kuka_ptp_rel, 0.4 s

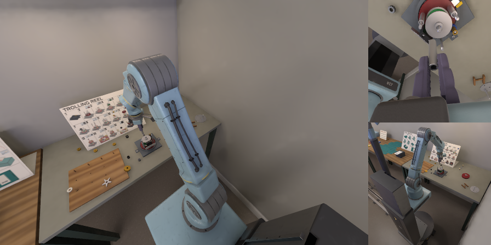R joints -6 27 -2 106 -13 55 -71, 539 37 993, 0 0 -100, 86 -51 0, 10. Torso joints 521. Base. Camera 5 135 1512, 57 -44 -70, -61 -79 0

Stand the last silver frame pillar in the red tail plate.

PTP_REL {A1 4.61, A2 0.71, A3 0.07, A4 3.21, A5 1.56, A6 -4.66, A7 -4.14}
GRIP(0.1)
